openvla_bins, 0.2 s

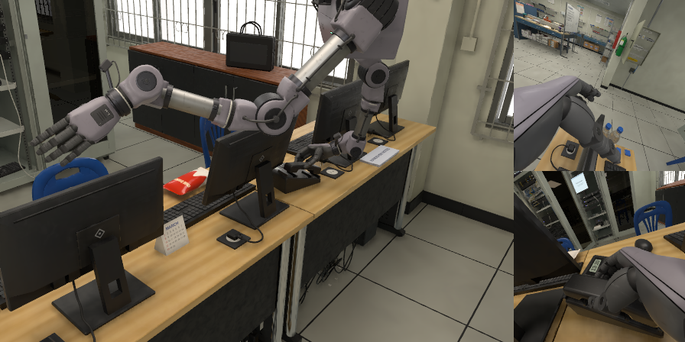R 185 -28 1909, -67 71 -23, -63 -37 69, 35, tips 15 25 124, 23 74 125, 5 74 125, -13 73 122, -33 70 109. L -431 -75 1003, -82 44 38, 19 -41 89, 96, tips 15 12 123, 26 -105 124, 5 -106 125, -16 -106 122, -40 -102 103. Base. Camera 894, 4 -90 -43

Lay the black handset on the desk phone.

125 131 131 128 126 127 53 128 128 128 128 128 128 128 128 128 128 128 128 128 128 128 128 128 128 128 128 128 255 128 128 128 128 128 128 128 128 128 128 128 128 128 128 128 128 128 128
